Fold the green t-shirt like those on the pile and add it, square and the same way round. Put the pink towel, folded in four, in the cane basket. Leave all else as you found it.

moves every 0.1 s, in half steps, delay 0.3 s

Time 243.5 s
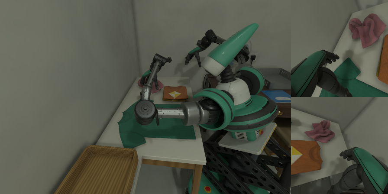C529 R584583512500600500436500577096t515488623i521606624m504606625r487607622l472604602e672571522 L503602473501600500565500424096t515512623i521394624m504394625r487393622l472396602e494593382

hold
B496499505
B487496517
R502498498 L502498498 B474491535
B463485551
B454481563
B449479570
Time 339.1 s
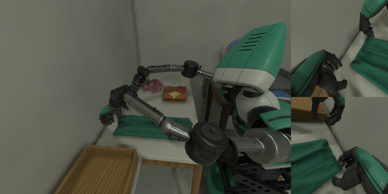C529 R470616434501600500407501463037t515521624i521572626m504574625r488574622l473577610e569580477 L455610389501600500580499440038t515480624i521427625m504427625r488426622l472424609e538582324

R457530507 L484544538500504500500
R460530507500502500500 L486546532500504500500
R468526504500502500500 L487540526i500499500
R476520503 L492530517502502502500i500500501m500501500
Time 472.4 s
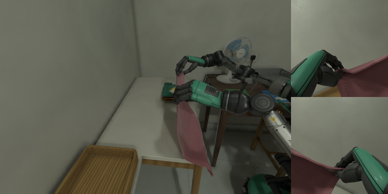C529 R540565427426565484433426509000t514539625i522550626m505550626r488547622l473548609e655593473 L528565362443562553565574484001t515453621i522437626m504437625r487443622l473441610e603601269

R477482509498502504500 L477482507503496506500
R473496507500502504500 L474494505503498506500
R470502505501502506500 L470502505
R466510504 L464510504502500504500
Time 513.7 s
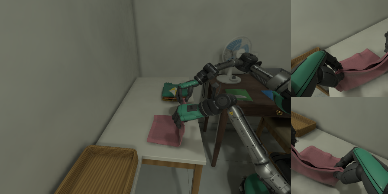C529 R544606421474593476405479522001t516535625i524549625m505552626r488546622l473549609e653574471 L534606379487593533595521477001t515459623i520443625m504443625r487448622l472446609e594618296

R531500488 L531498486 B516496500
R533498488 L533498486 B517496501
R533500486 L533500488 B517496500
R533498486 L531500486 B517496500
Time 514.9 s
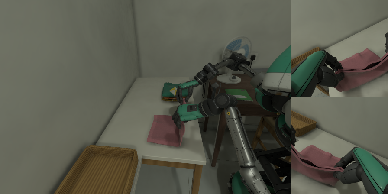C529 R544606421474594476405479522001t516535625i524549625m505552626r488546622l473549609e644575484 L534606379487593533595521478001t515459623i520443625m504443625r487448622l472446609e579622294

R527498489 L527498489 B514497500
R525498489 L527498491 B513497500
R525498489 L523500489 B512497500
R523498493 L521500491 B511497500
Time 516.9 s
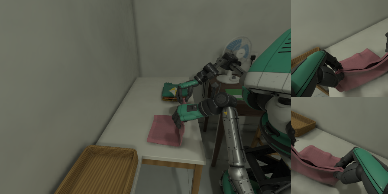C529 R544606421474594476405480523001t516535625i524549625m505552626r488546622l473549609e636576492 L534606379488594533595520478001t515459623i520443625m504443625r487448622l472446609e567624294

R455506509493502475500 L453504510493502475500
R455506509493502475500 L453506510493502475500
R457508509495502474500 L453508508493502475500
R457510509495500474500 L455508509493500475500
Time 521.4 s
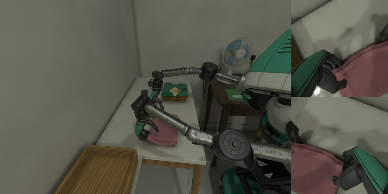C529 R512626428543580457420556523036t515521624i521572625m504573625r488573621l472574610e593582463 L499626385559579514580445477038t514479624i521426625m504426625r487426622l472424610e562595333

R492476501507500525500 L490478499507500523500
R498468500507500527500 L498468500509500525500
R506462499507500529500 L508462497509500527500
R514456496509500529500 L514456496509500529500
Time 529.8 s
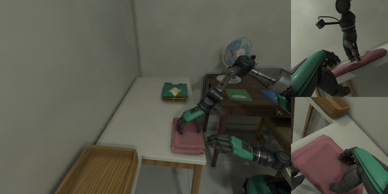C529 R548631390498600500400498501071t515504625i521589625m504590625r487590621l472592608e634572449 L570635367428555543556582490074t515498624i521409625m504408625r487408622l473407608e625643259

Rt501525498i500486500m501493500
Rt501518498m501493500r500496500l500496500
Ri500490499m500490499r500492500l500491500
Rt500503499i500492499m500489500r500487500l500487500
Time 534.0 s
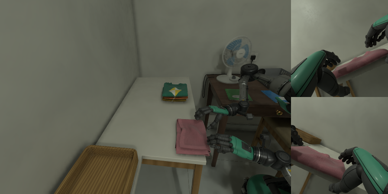C529 R570632404427567484431428513075t515502625i521592625m504592625r487592622l473593608e667595478 L570635367428555543556582490074t515498624i521409625m504408625r487408622l473407608e625643259

hold
hold
R496500500e491492495 L488500501500500498500
R490500499 L474500503499500494500
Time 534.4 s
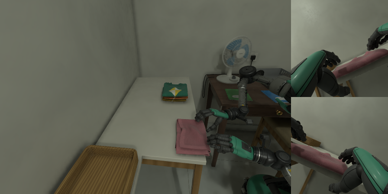C529 R570635404423561484437423512075t515502625i521592625m504592625r487592622l473593608e666598478 L570635367428555543556582490074t515498624i521409625m504408625r487408622l473407608e624643259

R482498500t500504500i500498500m500499500 L458498503499500492500
R480500498t500501500r500499500l499500500 L452498504499500490500i500501500m500501500r500501500l500501500
R478500501t500504500i500498500l499500500 L456498503497500490500
R482500500t500501500i500498500m500498500l500498501 L464498504t500497500i500503500m500503500r500502500
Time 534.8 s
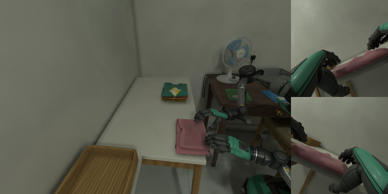C529 R569635404423561484437423511075t515502625i521592625m504592625r487592622l473593608e665597477 L567635367430557543559580489074t515498624i521409625m504409625r487408622l473407608e624643259

R484496502t500504500i500498500r500498500 L476494503500500496500t500494500m500501500r500503500l500501501e486488504
R488492501t500511500i500494500m500496500r500494500l500497501 L484492502t500498500m500502500r500501500l500504502
R492486503t500503500i500496500m500496500r500496500 L492488501500500500500t500498500r500504500
R496484500t500505500i500496500m500497500r500494500l500495500 L496486500t500492500i500505500m500503500r500507500l500506501
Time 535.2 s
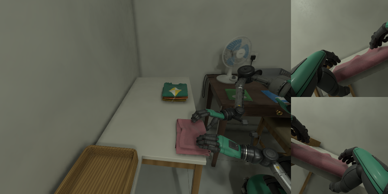C529 R565635404423562484437424511070t515505625i521590625m504590625r487592622l472591609e662597476 L558635368433561542563577488071t515497624i521410625m504410625r487409622l473408608e621641261

R500482500t500499500m500498500r500499500l500499500 L500482500t500498500i500502500m500502500r500501500l500501500
R502482500t500503500i500495500m500495500r500496500l500497500 L502482500t500495500i500505500m500505500r500504500l500503500
R504484500i500495500m500495500r500495500l500496500 L504484500t500496500i501505500m500505500r500505500l500503500
R504486500t500503500i500495500m500495500l500496500 L504486500t500496500m500505500r500505500l500504500
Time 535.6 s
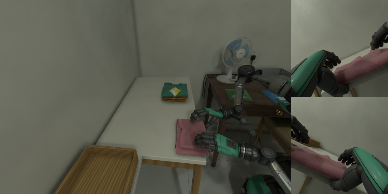C529 R563633404423562484437424512059t515511625i521585625m504586625r487586622l472586610e661596476 L557633368433562542563577488063t515491624i521414625m504412625r487415622l473414610e619639262

R502490500t500503500i500496500m500495500r500495500l500497500 L502490500t500496500i500505500m500505500r500505500l500503500
R498496500t500503500i500498500m500499500r500494500l500495500 L498494500t500496500i500505500m500505500r500505500l500503500
R494500501t501511498i500494499m500497499r500494500l500494500 L494498501i500505500m500505500l500503500
R490500501t500503500i500497500m500496500r500497500l500498500 L490500501t500496500i500504500m500505500r500504500l500503500
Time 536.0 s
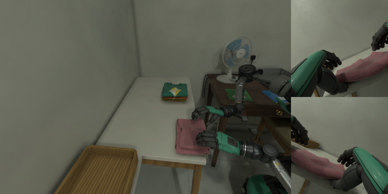C529 R564630404423561484437423512052t515514625i521579625m504581625r487581622l472582610e663595476 L557630368433561542563577489053t515487624i521419625m504418625r487419622l473417610e618639262

R490500501t500503500i500497500m500497500r500496500l500496500 L490502503t500496500m500501500r500505500l500506500
R492502501t500509499i500494500m500495500r500496499l500495500 L492502503t501487498i500507499m500503499r500505500l500507500
Rt499500500i500499500m500499500r500499499l500499500 L494500501t500499500i500501500m500501500r500501500l500502500
R498500500t500498500i500501500m500499500r500502500l500502500 Li500499500r500498500l500498500
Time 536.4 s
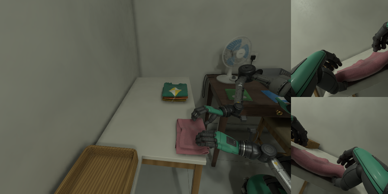C529 R562629404423561484437423511041t516520624i521575625m504577625r487575622l472578610e662595476 L556630368433561542563577489044t515483624i521424625m504424625r487424622l473421610e618638262

hold
R500498500
Rt500499500r500501500
Rt500503500i500497500m500496500r500497500l500498500 L502500500t500496500i500504500m500504500r500504500l500502500
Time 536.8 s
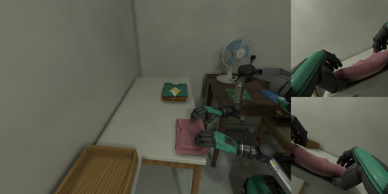C529 R561630404423561484437423512038t515521624i521573625m504575625r487574622l472576610e661595476 L555630368433561542563577489039t515480624i521426625m504425625r487426622l473423610e617638263

R502502500t500505500i500498500m500499500r500494500l500494500 L504502500t500495499i500502500m500501500r500505500l500506500
R504504500t500501500i501500500r500498500l500499500 L506506499t500499500i500501500r500502500l500501500
R506506499t500504500i500496500m500496500r500496500l500497500 L506506499t500496500i500504500m500504500r500505500l500502500
R506506499t500504500m500495500r500494500l500496500e498496498 L506506499m500508500r500506500l500504500
R506506499m500495500r500494500 L504504498i500505500m500507500l500506500
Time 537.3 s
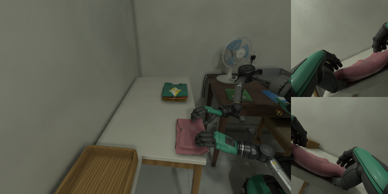C529 R561630404423561484437423512035t515522624i521572625m504573625r487571622l472573610e661595476 L555630368433561542563577489035t515478624i521428625m504427625r487429622l473426610e618639263

R506504499t500504500i500495500m500495500r500494500l500495500 L504506498t500496500i500505500m500505500r500506499l500510500
Rt499504500m500495500r500495500l500494500 Lt499496500i500505500m500505500r500505500l500505500
R502502500i500495500m500495500 L504502500t499496500i500505500m500505500l500505499
R502502500t500504500i500495500m500495500r500497500l500495499 Lt500496500i500505500m500505500r500503500l500503499
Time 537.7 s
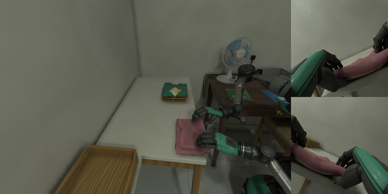C529 R563631404423561484437423511028t516526624i521569625m504568625r487566622l472570610e661595476 L556631368433561542563577489027t516475624i521432625m504434625r487434622l472430610e618639262

Rt500504500i500495500m500495500r500494500l501493499 L502500500t500496500i500505500m500505500r500506500l500506500
Rt500504500i500495500m500495500 Lt500495500i500505500m500505500r500506500
Rt500505500i500495500m500495500r500494499l500495500 Lt500495500i500505500m500505500r500506500l500505500
Rt500505500i500494500m500494500r500493499l500496500 Lt500494500i500506500m500505500r500506500l500506500
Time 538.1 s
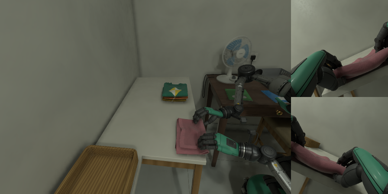C529 R563632404423561484437423512018t515530624i521563625m504562625r487561622l472563609e661595476 L556632368433561542563577489017t515471624i521438625m504439625r487439622l472437609e619640262

Rt500506500i500494500m500494500l500496500 Lt500493500i500506500m500506500r500506499l500506500
Rt500507499i500493499m500493499r500494500l500496500 Lt500496499i500507499m500506499r500506499l500505500
Rt500503499i500492499m500493499r500494499l500496500 Li500509499m500507499r501506499l501506500
Ri500491499m500492499r501493499l500496500 Li500509498m500508498
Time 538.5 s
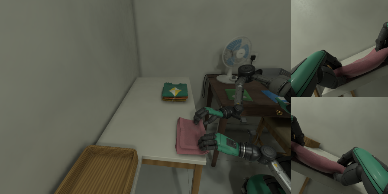C529 R563632404423561484437423511011t515532625i521558626m504557626r487555622l472557609e662595476 L556632368433561542563577489011t515469625i521442626m504443626r487446622l472444609e619640262

Ri500491498m500492498l500495500 Li500508498m500507499
Rt500511498i499494498m500496498r501496499 Lt500484496i499507497m500503498
Rt501522494i499491496m501494496 Lt502473492i498510495m501505496r500501500
Rt503532489i498487494m501492495 Lt503464487i498515493m501507495
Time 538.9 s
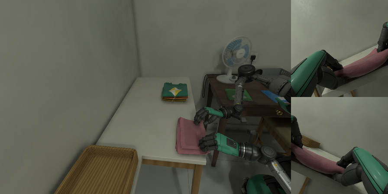C529 R563632404423561484437423511010t515528626i522554627m504553627r487550623l472552609e662595476 L556632368433561542563577489010t515473626i522447626m504449626r488452622l473450610e619640262

Rt504535487i498484493m501490495r501495497
Ri498485493
Li494513495
Rt502534487i493488495m501490495 Li493512495
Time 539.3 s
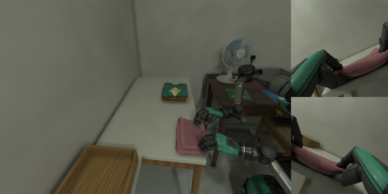C529 R563632404423561484437423511007t515530625i521551626m504552627r487550623l472549609e662595476 L556632368433561542563577489006t516469625i524449625m504447626r487452622l473451609e619640262

Rt502535487
Ri494486494r501496498 Li495514494
Ri500484493
Li497515493
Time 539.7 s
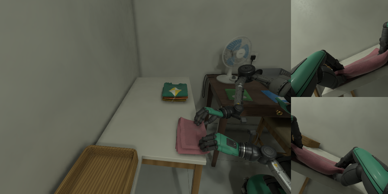C529 R563632404423561484437423511006t515530625i522550626m503552626r487549622l472549609e662595476 L556632368433561542563577489005t517469626i524449626m504448626r487452622l473451609e619640262

Rm502490495 Li499516493m500509496
hold
Li494514494
R498496500 L500494500t501468487
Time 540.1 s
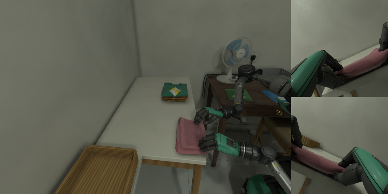C529 R563632404423561484437423511005t514532625i517553626m503552627r487549622l472549609e662595476 L556632368433561542563577489005t517468625i524449626m504448626r487452622l473451609e619640262

R498488498 L498486500i497516493
R494474499500500498500 L494474501500500498500m502509496e486482502
R492460499500500496500 L492462499500500496500
R488448499499502494500 L488452497499500494500
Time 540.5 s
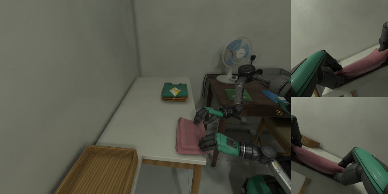C529 R563631404423561484437423511005t514532625i517553626m505552627r487549622l472549609e662595476 L556631368433561542563577489005t515468625i519447626m503448626r487452622l473451609e619639262

R486444500499502492500 L486444498497500492500
R481436496499500492500 L481438496497500490500
R479432494497500490500e495460493 L481434494497502490500
R477430491497500488500e492450487 L477430491499500488500e484474502
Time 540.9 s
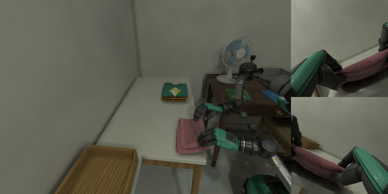C529 R561624404425564484434426512005t514532625i517553626m505552627r488548621l472549609e662592476 L554624368435563542565575489005t516468625i519448626m504448626r488453622l473451609e615636263

R475426489499500488500e488446483 L473426489498500486500e471450509
R473426489498500486500e486448480 L473428489496500484500e467444512
R471430489498500486500e485450478 L472430487494500487500e469446512
R470426487496500486500 L472426487496500486500e476454517
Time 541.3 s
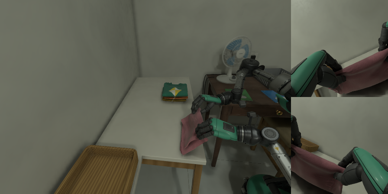C529 R557610403430569483429431513005t514532625i517553626m505552627r488548621l472549609e661584474 L550610366440569541571569487005t516468625i519448626m505448626r488453622l473451609e611629265

R474428485496500486500e481462476 L474428487498500486500e478454519
R476432487496500486500e479472476 L474434487498500486500
R479444488498500486500e479476476 L474444487497500488500
R481452490499500488500e481478478 L479454490497500490500
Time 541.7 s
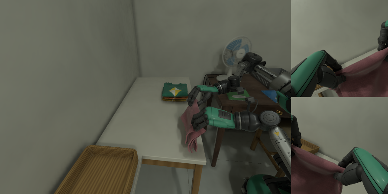C529 R551596400437575482423438514005t514532625i517553626m505552626r488548621l472549609e658574470 L544596364448576539578561486005t516468625i519448626m505448626r488453622l473451609e605619268

R485464492499500492500e484486484 L485462492499500492500
R491476495498500496500e489492489 L493474495499500494500
Re493498495
R500498500
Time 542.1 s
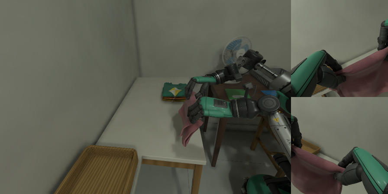C529 R547585398444580481417446515005t514532625i517552626m505551626r488547621l472549609e654569465 L540585361454580538582555485005t516468625i519448626m505448626r488453622l473451609e601611271

hold
hold
hold
L500498500
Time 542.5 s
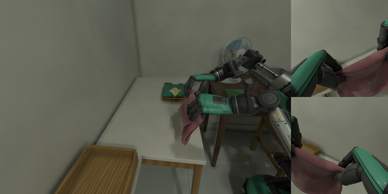C529 R546583397445581480417447515005t514532625i517552626m505551626r488547621l472549609e653568464 L539583361456581538583553485005t516468625i519448626m505448626r488453622l473451609e600608272

B501501500
B504504500
B508508500
B512511500
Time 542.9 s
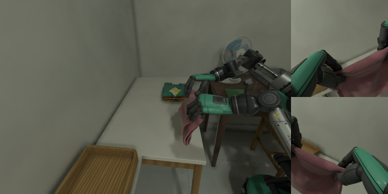C529 R546583397444581480417447515005t514532625i517552626m505551626r488547621l472549609e653568464 L539583361455581538583553485005t516468625i519448626m505448626r488453622l473451609e600608272

B516514500
B520518500
B523521500
B526524500
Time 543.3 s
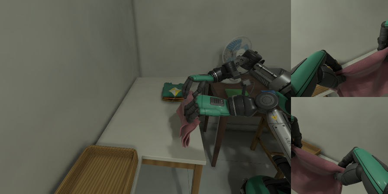C529 R542583395444581480417446515005t514532625i517552626m505551626r488547621l472549609e650568462 L535583358455581538583553485005t516468625i519448626m505448626r488453622l473451609e597608270

B528526500
B531528499
B533530499
B535532500
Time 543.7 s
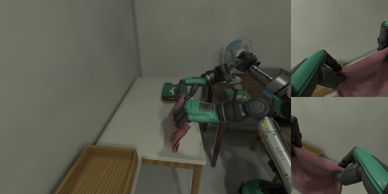C529 R531583388444581480417446515005t514532625i517552626m505551626r488547621l472549609e640568455 L524583351455581538583553485005t516468625i519448626m505448626r488453622l473451609e587608264

B537534500
B538535500
B539535499
B538535500
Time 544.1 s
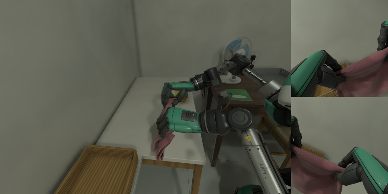C529 R516583378444581480417446515005t514532625i517552626m505551626r488547621l472549609e625568446 L509583342455581538583553485005t516468625i519448626m505448626r488453622l473451609e572608255

B539536500
B538536500
B538535499
B536533500
